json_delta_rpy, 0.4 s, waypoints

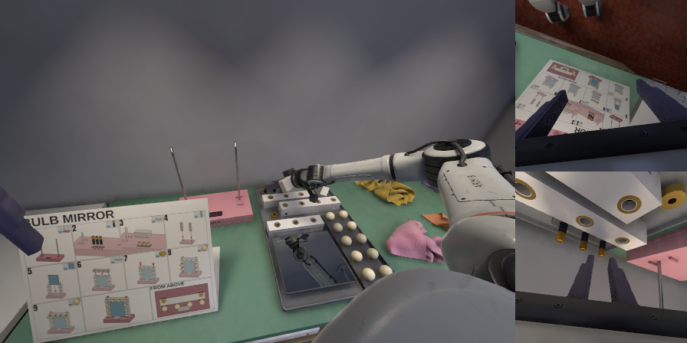R 609 -483 82, 79 4 -62, -5 100 0, 26. L 413 153 380, 0 0 -100, 0 100 0, 128. Base. Head -37 33. Camera 141 -54 567, 67 -51 -55, -60 -80 0

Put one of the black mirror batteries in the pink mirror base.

{"right": {"position": {"x": 34.3, "y": 1.7, "z": -27.3}, "rotation": {"roll": 0.0, "pitch": 0.0, "yaw": -0.4}}, "left": {"position": {"x": 0.0, "y": -0.1, "z": 0.0}}, "head": {"pan": 0.1, "tilt": 0.0}}
